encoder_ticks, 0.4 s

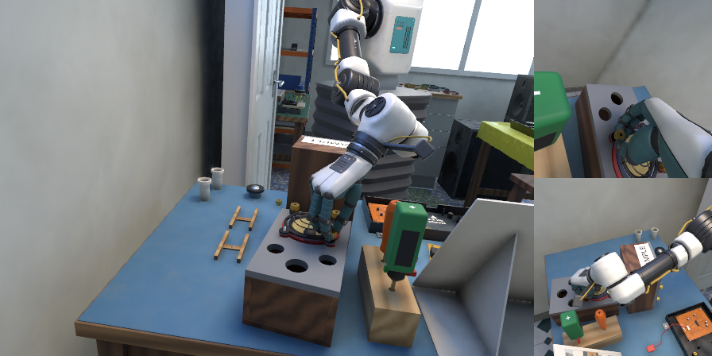R joints 46 24 39 -19 -76 75, 538 -574 139, 0 0 -100, 4 -100 0, 8, tips 13 36 123, 24 61 125, 5 57 124, -10 43 57, -22 42 51. Torso joints 440. Base. Camera 986 -962 456, -82 45 -36, 46 89 7
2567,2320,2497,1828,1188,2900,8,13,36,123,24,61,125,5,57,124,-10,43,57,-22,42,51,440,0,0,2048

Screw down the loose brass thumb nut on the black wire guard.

2506,2343,2598,1896,1218,2773,14,13,33,123,25,64,126,5,60,124,-10,42,57,-21,41,52,440,0,0,2048
